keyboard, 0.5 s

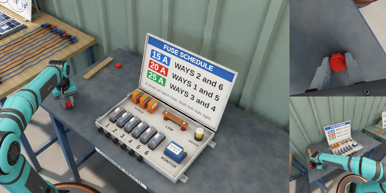R -396 1023 992, 0 100 0, -91 0 -42, 29. Camera 1032, -1 70 71, 100 1 0

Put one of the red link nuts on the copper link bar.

> d25 r69 s5 q6 x28
